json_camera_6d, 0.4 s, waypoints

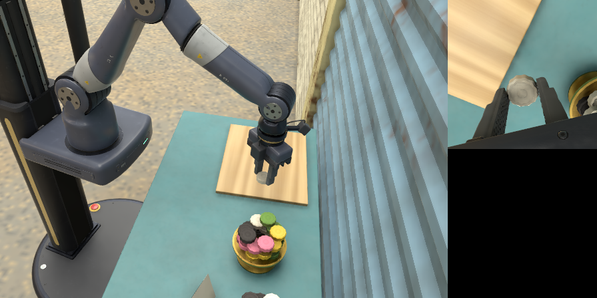R 103 66 956, -5 75 66, 57 56 -59, 36. Base. Camera 792, 5 -75 -65
{"arm": {"position": [0.103, 0.066, 0.956], "rotation": [0.818, -0.346, 0.460, 0.573, 0.565, -0.594], "gripper": 0.036}, "base": [0.000, 0.000, 0.000]}

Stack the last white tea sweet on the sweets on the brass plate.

{"arm": {"position": [0.077, 0.115, 0.877], "rotation": [0.752, -0.406, 0.520, 0.657, 0.522, -0.544], "gripper": 0.034}, "base": [0.000, 0.000, 0.000]}
